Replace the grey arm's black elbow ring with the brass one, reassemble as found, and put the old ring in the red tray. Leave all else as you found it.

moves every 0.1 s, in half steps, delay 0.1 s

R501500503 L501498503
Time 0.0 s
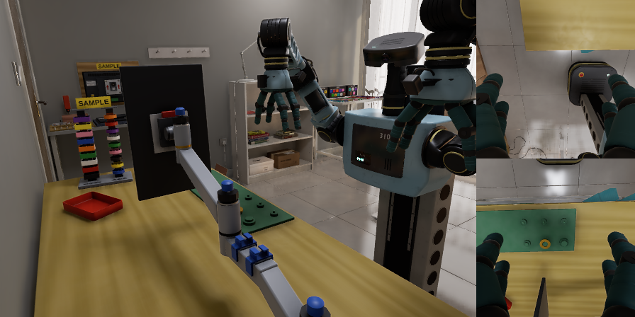C516 R524534458500600500548500412112t519434631i519566631m481566631r481434631e550506525 L580536377500600500452500588111t519566631i519434631m481434631r481566631e648512395

R501496503 L501494503
R501486503e499488497 L501486503e497486501
R501472503e498474499 L501472503e498472499
R502454504e498456499 L502456504e498456499
R502440504e500448496 L502440504e497446501
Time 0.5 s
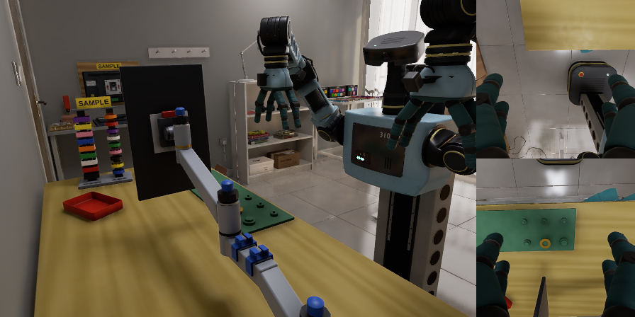C516 R524533457500600500548500412112t519434631i519566631m481566631r481434631e551504524 L580534377500600501452499588111t519566631i519434631m481434631r481566631e648510395

R502430504e503444492 L502430504e493438503
R501430503e503444492 L501428503e493438503
R501434503e502444494 L501434503e494438501
R501440503e499444497 L501438503e496440500
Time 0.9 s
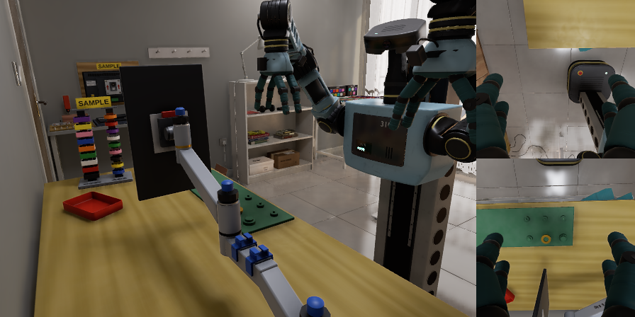C516 R524523457500600500548500412112t519434631i519566631m481566631r481434631e551496524 L580524377500600501452499588111t519566631i519434631m481434631r481566631e647501396

R501442503e499442497 L501440503e497440501
R501438503e499442497 L501438503e497440501
R502438504e499442497 L501438503e497440501
R502438504e499442497 L501438503e497440501
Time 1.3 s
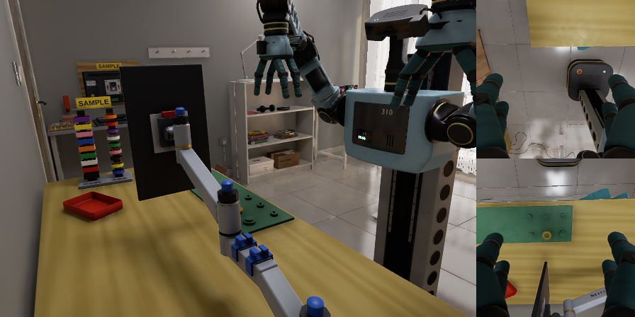C516 R524513457500600500548500412112t519434631i519566631m481566631r481434631e551486523 L580515377500600501452499588111t519566631i519434631m481434631r481566631e647492396

R502440504e499442497 L501438503e497442501
R501440503e499444497 L501440503e497442501
R500442504e499444497 L502440504e498442499
R501446503e498444499 L502444504e498444499
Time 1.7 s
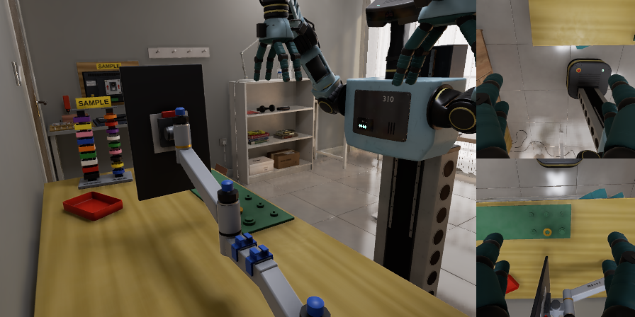C516 R524504457500600500548500412112t519434631i519566631m481566631r481434631e551477523 L580505377500600501452499588111t519566631i519434631m481434631r481566631e647482396

R501454503e497442505 L502452504e502446497
R502468504e496456507 L501466503e502460497
L501482503
hold
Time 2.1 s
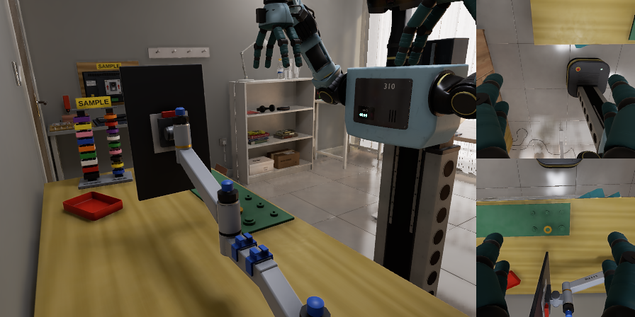C516 R524496457500600500548500412112t519434631i519566631m481566631r481434631e551468524 L580497377500600501452499588111t519566631i519434631m481434631r481566631e648474395

hold
hold
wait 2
R501502503498502499500
R504512500498510496500
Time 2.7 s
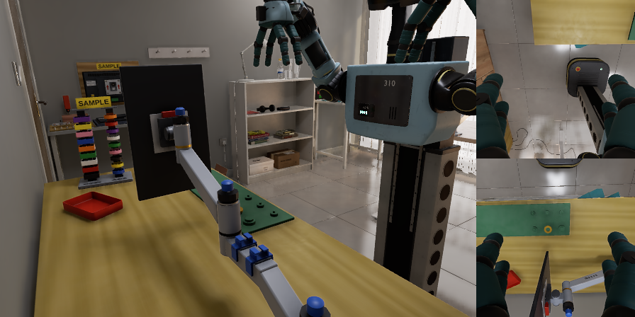C516 R524495457500600500548500412112t519434631i519566631m481566631r481434631e550467525 L580497377500600501452499588111t519566631i519434631m481434631r481566631e648473395

R509528494495520492500e478514505
R517546487494534487500e465522511
R528558482493546481500e451532518
R541566481492560476500e441540526
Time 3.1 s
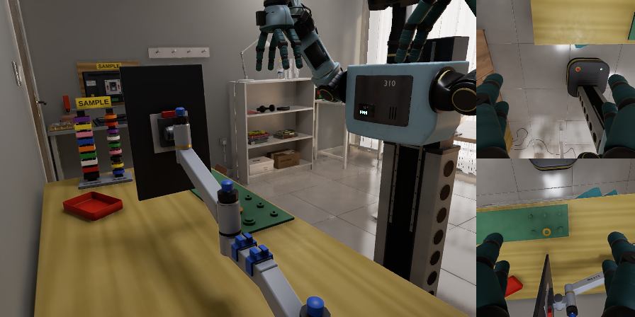C516 R525499456503600498540497408112t519434631i519566631m481566631r481434631e548468526 L580497377500600501452499588111t519566631i519434631m481434631r481566631e648473395

R553564479488570471500e434550534
R564556481486580465500e428560542
R572542484482586460500e427568548
R575524490483592456500e430574555
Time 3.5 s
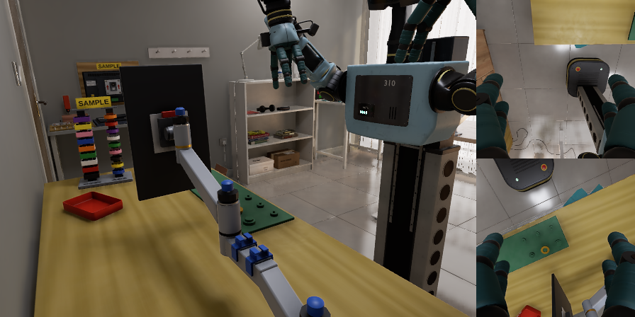C516 R532509452515598490505489401112t519434631i519566631m481566631r481434631e538475531 L580497377500600501452499588111t519566631i519434631m481434631r481566631e648473395

R574506499480594452500e435578561
R567488507482592451500e444578562
R560476514481588448500e453576560
R549468519483580449500e462570556
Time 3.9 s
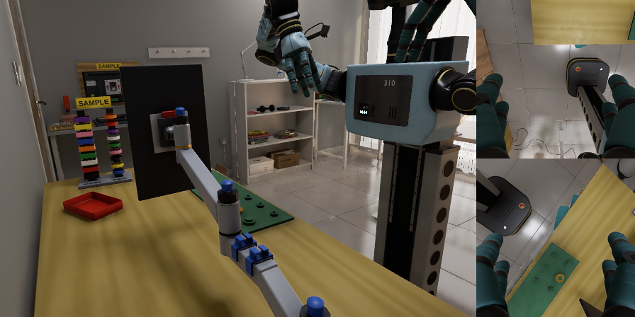C516 R544512450527591470454485412112t519434631i519566631m481566631r481434631e528486540 L580497377500600501452499588111t519566631i519434631m481434631r481566631e648473395

R538466522485568453500e471562553
R529468521488556459500e479550544
R522474518491540469500e486538529
R513482513494526480500
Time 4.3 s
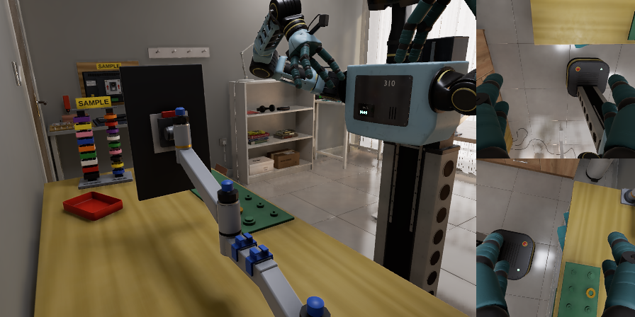C516 R551507452533580450421494439112t519434631i519566631m481566631r481434631e523496548 L580497377500600501452499588111t519566631i519434631m481434631r481566631e648473395

hold
R504496505
hold
hold
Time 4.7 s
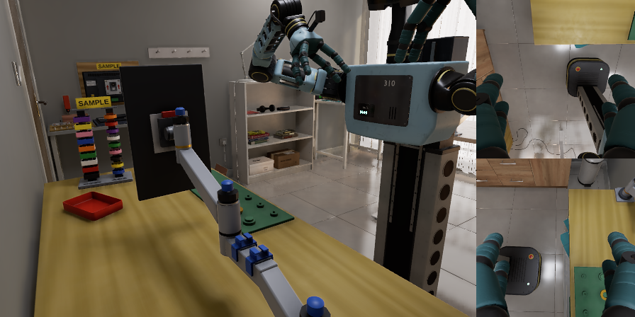C516 R552505453534576444414500448112t519434631i519566631m481566631r481434631e522498551 L580497377500600501452499588111t519566631i519434631m481434631r481566631e648473395

hold
hold
hold
R502498504
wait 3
B501500500
B508499501
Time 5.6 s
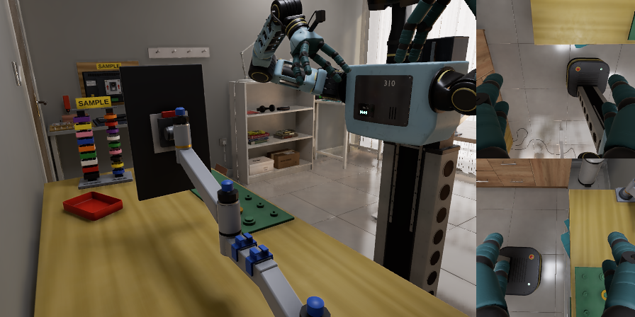C516 R553505454534576444414500448112t519434631i519566631m481566631r481434631e522498551 L580497377500600501452499588111t519566631i519434631m481434631r481566631e648473395

B519497501
B531494502
B541492502
R492502502 B547492503
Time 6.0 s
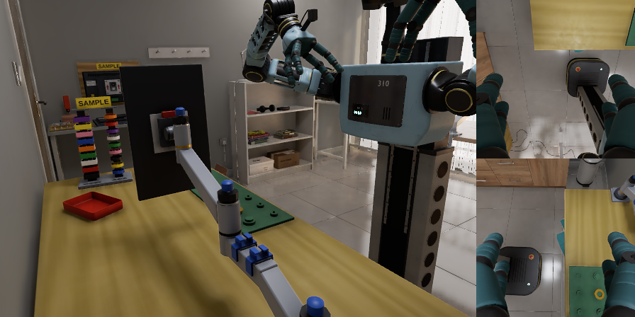C516 R545505450534576444415500448112t519434631i519566631m481566631r481434631e515498548 L573496374500600501451499587111t519566631i519434631m481434631r481566631e641473393

B551491503
B551491504
B548492504
B542493503
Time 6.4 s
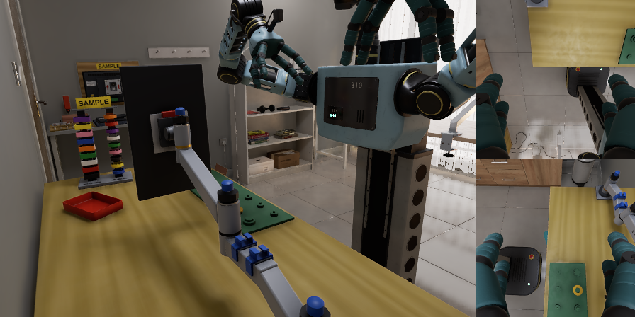C516 R524505442535576445415500447112t519434631i519566631m481566631r481434631e495498541 L552497366500600501450500587111t519566631i519434631m481434631r481566631e622473386

B533494502
B522496501
B511498501
hold
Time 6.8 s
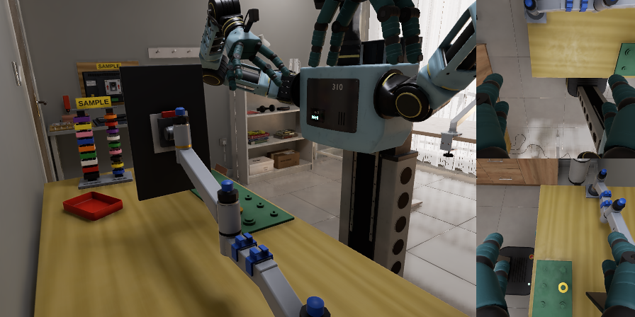C516 R511505438535576445416501447112t519434631i519566631m481566631r481434631e480498535 L541497361500600501450500587111t519566631i519434631m481434631r481566631e609473381

hold
hold
hold
hold
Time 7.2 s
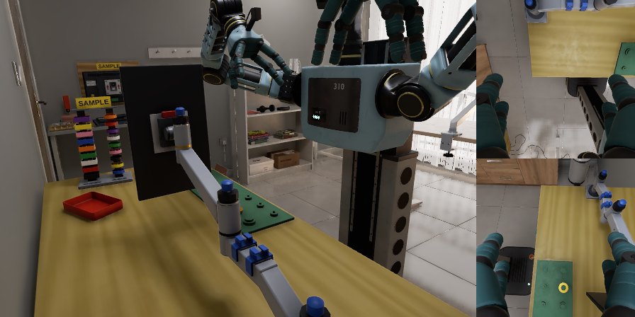C516 R513505438535576445416500446112t519434631i519566631m481566631r481434631e480498535 L542496361500600501450499587111t519566631i519434631m481434631r481566631e609473381

hold
hold
hold
hold
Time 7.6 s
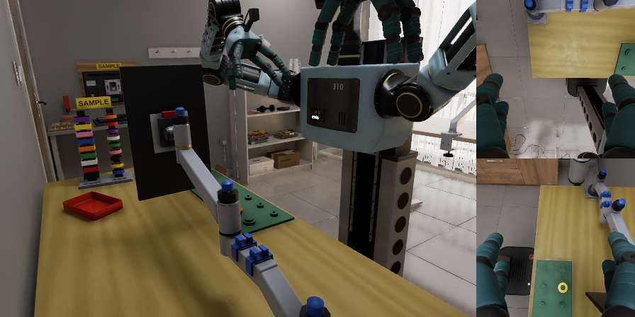C516 R512505438535576445416500446112t519434631i519566631m481566631r481434631e480498535 L541497361500600501450499587111t519566631i519434631m481434631r481566631e608473381

hold
hold
L499498502497502501500
L491498499493506503500
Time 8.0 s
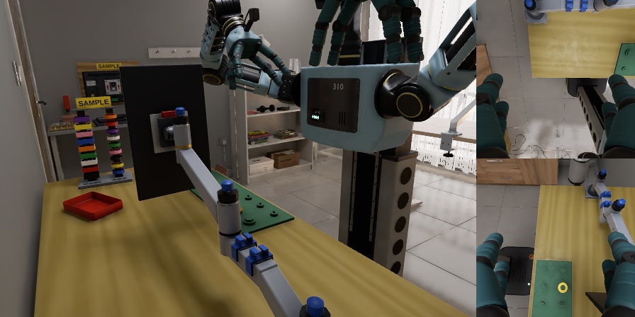C516 R512505438535576445416500446112t519434631i519566631m481566631r481434631e480498535 L541497361500600501450499587111t519566631i519434631m481434631r481566631e608473381

L478496493484514507500
L460494484474524512500
L441488477459536517500
L421478471445550520500e487486513
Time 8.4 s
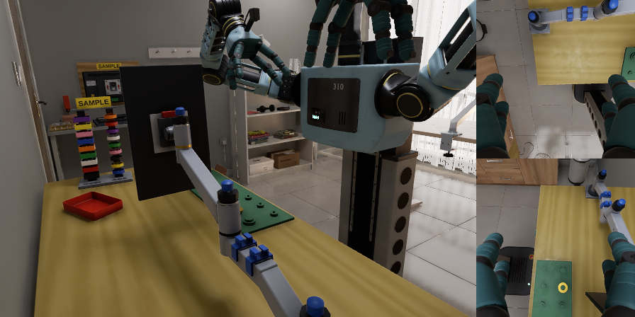C516 R512505438535576445416500446112t519434631i519566631m481566631r481434631e480498535 L537496359496600492457506590111t519566631i519434631m481434631r481566631e607472382

L400464470430566522500e486484515
L379444474415582522500e484480518
L359420487397598520500e481480519
L340392510378612513500
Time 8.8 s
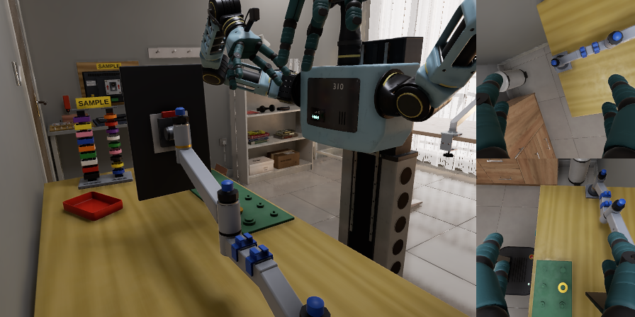C516 R512505438535576445416500446112t519434631i519566631m481566631r481434631e480498535 L521491353477589461488537592111t519566631i519434631m481434631r481566631e605470384

L325372548359626506500
L322380579349634492500
L336422591349634478500
L357476585353626464500
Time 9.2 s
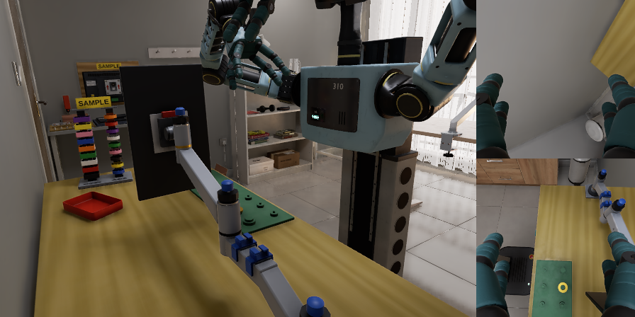C516 R512505438535576445416500446112t519434631i519566631m481566631r481434631e480498535 L493472358440550438534587536111t519566631i519434631m481434631r481566631e601467387

L376524576354616458500e473544460
L394554578350610457500e474558451
L410572590344608463500e478566446
L429584609336608472500e481570448
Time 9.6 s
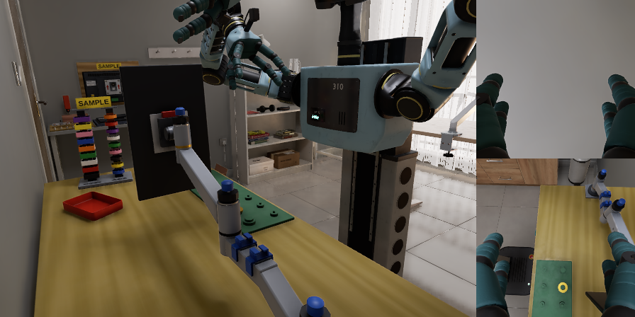C516 R512505438535576445416500447112t519434631i519566631m481566631r481434631e480498535 L473474370413524457547567442111t519566631i519434631m481434631r481566631e596471383

L449590626327608485500e484572450
L471570633318608508500e488572455
L495534617318606529500
L518510592324606543500
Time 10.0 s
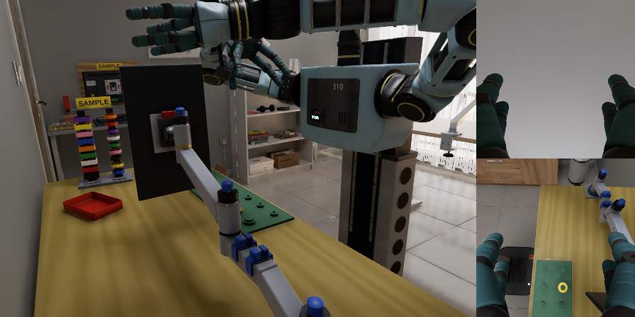C516 R512505438535576445416500446112t519434631i519566631m481566631r481434631e480498535 L463486390400509499500483401111t519566631i519434631m481434631r481566631e594482375

L530500557330600541500e494526487
L532512532318594537500
L526542519302590533500
L520572510293592535500
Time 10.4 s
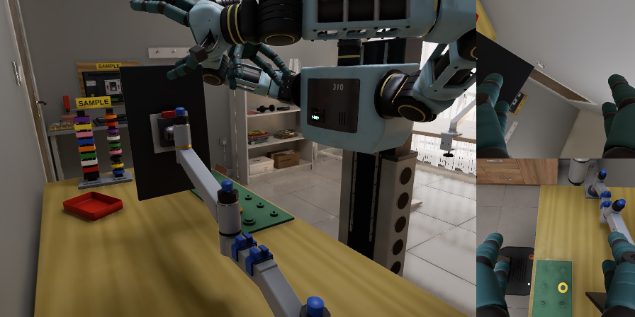C516 R512505438535576445416500446112t519434631i519566631m481566631r481434631e480498535 L467485400411509545474409467111t519566631i519434631m481434631r481566631e593486373

L521594497300596532500
L527600477314602525500
L536598454333604513500
L544588438352604501500e433498531
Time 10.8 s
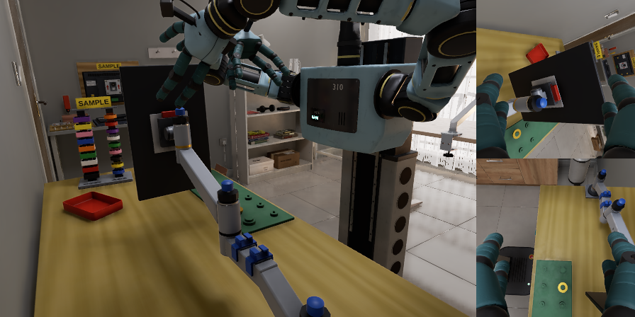C516 R512505438535576445416500446112t519434631i519566631m481566631r481434631e480498535 L470500400434553553502431572111t519566631i519434631m481434631r481566631e584485376

L550574425372602490500e435500532
L555558421390596480500e441504529
L557544420407588472500e446504530
L559532426423578468500e451504528
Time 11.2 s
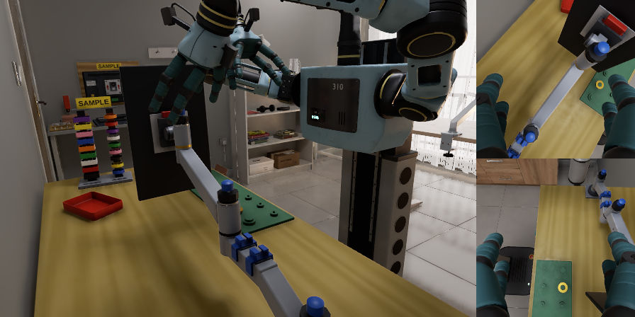C516 R512505438535576445416500446112t519434631i519566631m481566631r481434631e480498535 L478513388461586532548490587111t519566631i519434631m481434631r481566631e575484381

L559520433439568466500e455504526
L556510445451558465500e460506527
L549502455462548467500e463504524
L543498466472538470500e470504521
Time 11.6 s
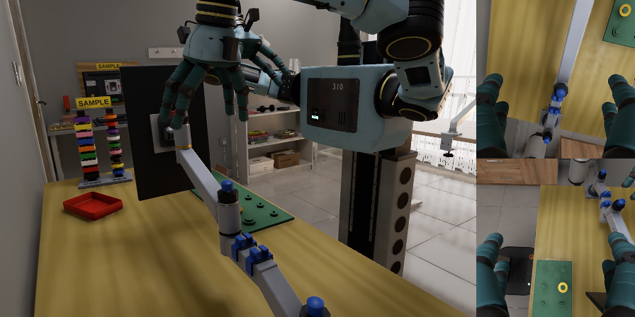C516 R512505438535576445416500446112t519434631i519566631m481566631r481434631e480498535 L488517377485598510576505564111t519566631i519434631m481434631r481566631e569485384

L532498475480530476500
L524498484487520483500
hold
hold
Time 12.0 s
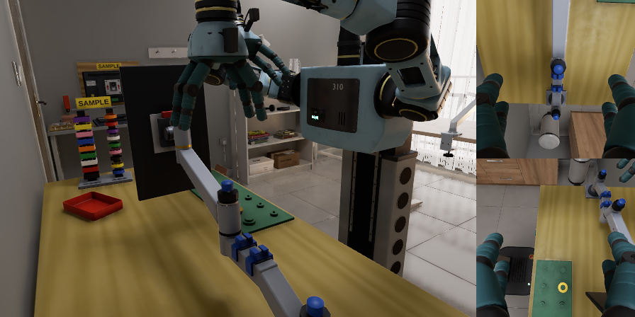C516 R512505438535576445416500446112t519434631i519566631m481566631r481434631e480498535 L493517372499600501586501551111t519566631i519434631m481434631r481566631e565485387

hold
hold
L503498502
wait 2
L507498504
hold
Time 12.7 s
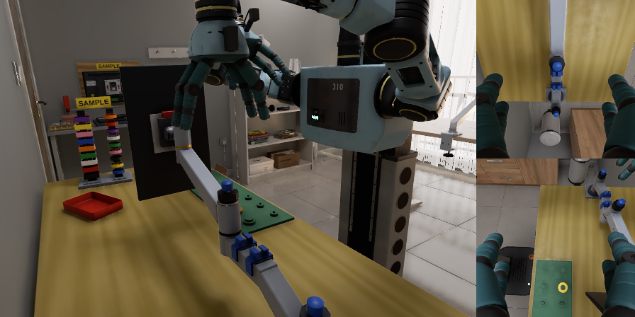C516 R512505438535576445416500446112t519434631i519566631m481566631r481434631e480498535 L493517372500600500587500550111t519566631i519434631m481434631r481566631e565485387

hold
hold
hold
Rt500506500i500494500m500494500r500506500 L502502501t500494500i500506500m500506500r500494500
Rt500512500i500488500m500488500r500512500 L503504499t500488500i500512500m500512500r500488500
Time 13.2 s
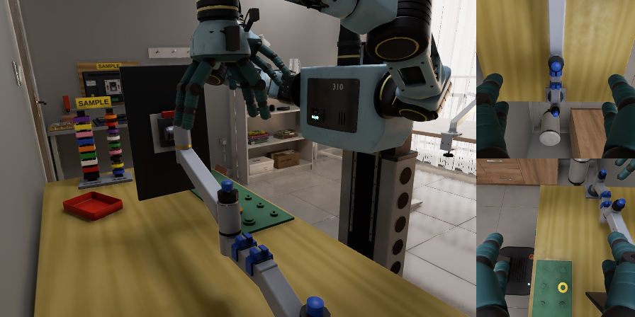C516 R512505438535576445416500446112t519434631i519566631m481566631r481434631e480498535 L494516372500600500587500550111t519566631i519434631m481434631r481566631e566485387

Rt500511500i500489500m500489500r500511500 L504510500t500488500i500512500m500512500r500488500
R504498500t500511500i500489500m500489500r500511500 L506514499t500489500i500511500m500511500r500489500
Rt500511500i500489500m500489500r500511500 L507520497t500489500i500511500m500511500r500489500
Rt500511500i500489500m500489500r500511500 L505524496t500489500i500511500m500511500r500489500
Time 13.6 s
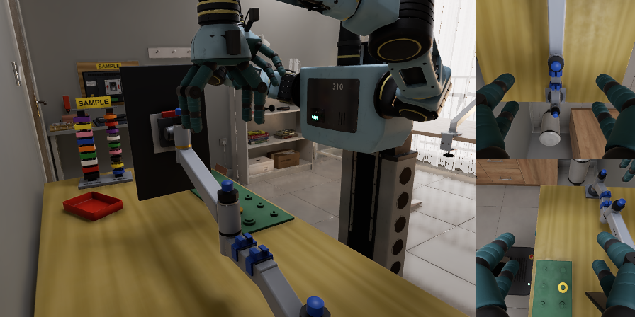C516 R512505438535576445416500446087t519449631i519552632m481552632r481448632e480498535 L494518372500600500587500550086t519551631i519448631m481448631r481552631e566485386

Rt500511500i500489500m500490500r500510500 L506526494t500489500i500511500m500511500r500489500
Rt500511500i500490500m500490500r500510500 L506526494t500489500i500511500m500511500r500489500
Rt500510500i500489500m500489500r500511500 L507526497t500489500i500511500m500511500r500489500
Rt500505500i500496500m500491500r500509500 L507528497t500488500i500511500m500511500r500489500
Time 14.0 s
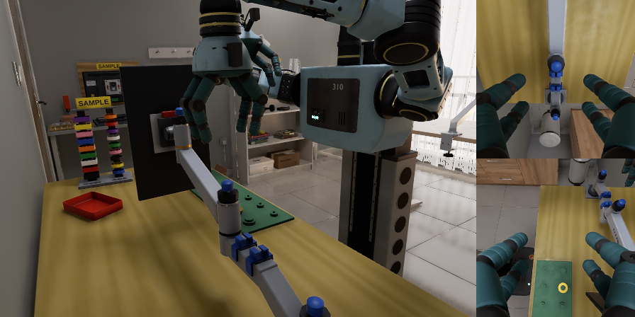C516 R512505438535576445416500446060t519463631i519539632m481540632r481460632e480498534 L494522371500600500587500550059t519536631i519461631m481461632r481539632e568487384

Rt500503499i500496499m500496499r500504499 L508528495t500495500i500511500m500511500r500489500
Rt500503499i500496499m500497499r500503499 L506528494t500495500i500505500m500505500r500495500
Rt500509498i500487498m500489498r500511498 L506528494t500499499
Rt500502500i500496500m500496500r500504500 L506528494t500492498i500509498m500509498r500491498
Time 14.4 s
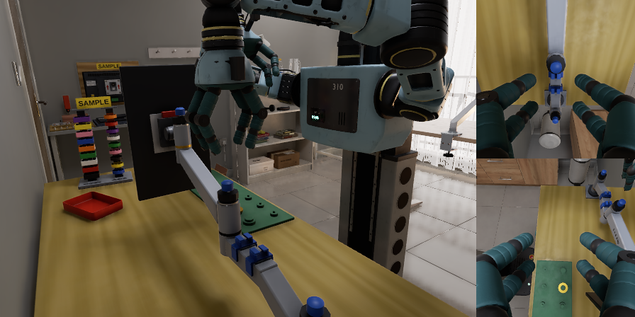C516 R512505438535576445416500446049t519469631i519533631m481533631r481467631e480498534 L495527370500600500587500550041t519528631i519471632m481471632r481529632e569488382

Rt500497500i500501500m500501500r500499500 L505526496t500499499i500502499m500502499r500498499
Rt500495501 L505526496t500494499i500510498m500510498r500490498
L505524496t500502501i500499500m500499500r500501500
L507522497500502500500
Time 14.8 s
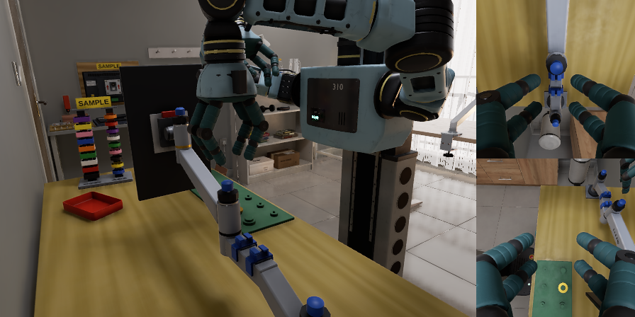C516 R512505438535576445416500446047t519468631i519531631m481531631r481469631e480498534 L496531369500600500586500550029t519523630i519477630m481477630r481523630e570490380

L506518499i500496501m500496501r500504501
L504512498
L503506499
hold
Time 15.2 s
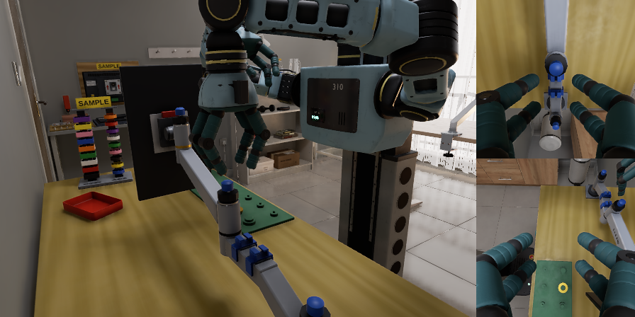C516 R512505438535576445416500446048t519468631i519532631m481532631r481468631e480498534 L496534368500600500587500549035t519526631i519474631m481474631r481526631e571491379

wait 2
L503508502t500499500i500501500m500501500r500499500
L502518504500498500500
L502530504
L502538504
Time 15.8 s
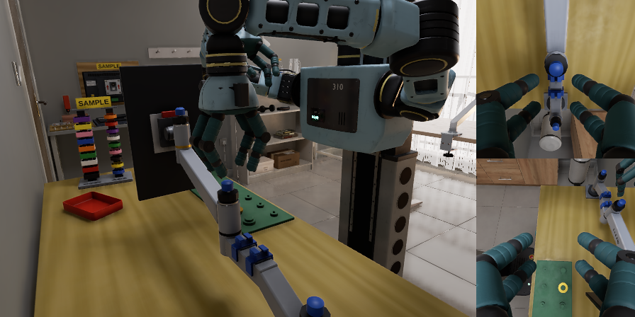C516 R512505438535576445416500446048t519468631i519532631m481532631r481468631e480498534 L496536368500600500587500550034t519525631i519474631m481475631r481525631e572492378

L502542504
L503540502
L503532502
L503522502
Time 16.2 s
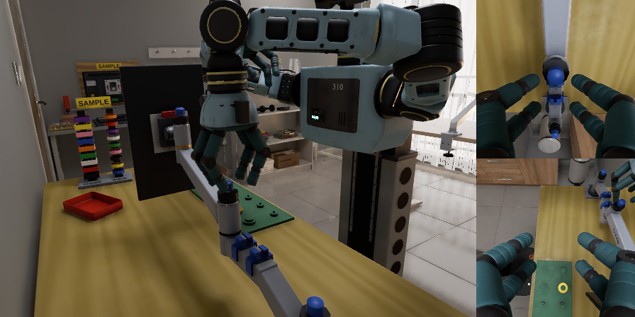C516 R512505438535576445416500446048t519468631i519532631m481532631r481468631e480498534 L496542368500600500586500550033t519525631i519475631m481475631r481525631e572494377

hold
L501506503
hold
R501500503
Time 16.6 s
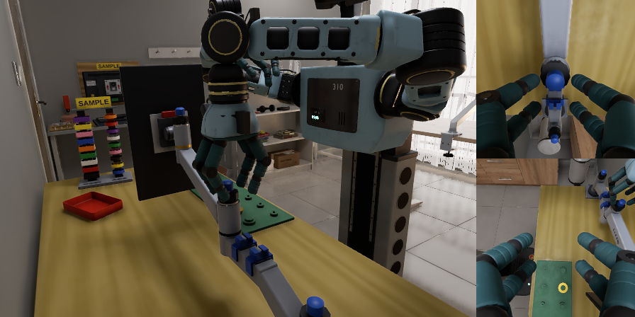C516 R512505438535576445416500446048t519468631i519532631m481532631r481468631e480498534 L496545368500600500586500550033t519525631i519475631m481475631r481525631e573495376

hold
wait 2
Lt500495500i500505500m500505500r500495500
hold
Lt500495500i500505500m500505500r500495500
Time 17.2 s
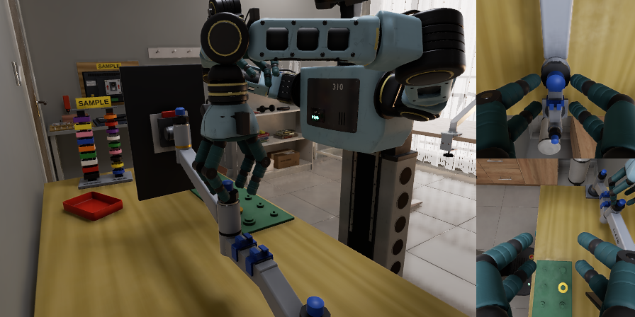C516 R512505438535576445416500446048t519468631i519532631m481532631r481468631e480498535 L496545368500600500586500550029t519522631i519477631m481477631r481523631e572495376

Lt500495500i500505500m500505500r500495500
Lt500495500i500505500m500505500r500495500
Lt500495500i500505500m500505500r500495500
Lt500500499i500505500m500505500r500495500
